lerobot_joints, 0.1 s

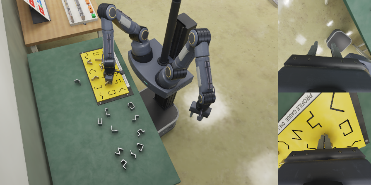R joints -13 42 4 120 -45 33 -78, 371 -101 32, 0 0 -100, 70 71 -1, 2. L joints 70 -10 1 115 -8 56 -36, 152 500 198, 0 -1 -100, 48 -88 1, 46. Torso joints 579. Base. Camera 871 778 1457, -36 -41 -84, -80 60 6
{"right_j1.pos": -12.6, "right_j2.pos": 42.0, "right_j3.pos": 4.4, "right_j4.pos": 119.7, "right_j5.pos": -44.7, "right_j6.pos": 32.6, "right_j7.pos": -78.3, "right_grip.pos": 2, "left_j1.pos": 69.6, "left_j2.pos": -9.5, "left_j3.pos": 1.1, "left_j4.pos": 115.2, "left_j5.pos": -8.2, "left_j6.pos": 56.1, "left_j7.pos": -36.4, "left_grip.pos": 42, "t1.pos": 578.8, "forward.pos": 0.0, "left.pos": 0.0, "turn_left.pos": 0.0}

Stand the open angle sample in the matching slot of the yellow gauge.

{"right_j1.pos": -11.9, "right_j2.pos": 41.9, "right_j3.pos": 4.7, "right_j4.pos": 119.8, "right_j5.pos": -44.6, "right_j6.pos": 32.4, "right_j7.pos": -78.9, "right_grip.pos": 12, "left_j1.pos": 69.6, "left_j2.pos": -9.5, "left_j3.pos": 1.1, "left_j4.pos": 115.2, "left_j5.pos": -8.2, "left_j6.pos": 56.1, "left_j7.pos": -36.4, "left_grip.pos": 42, "t1.pos": 578.8, "forward.pos": 0.2, "left.pos": 0.0, "turn_left.pos": 0.0}
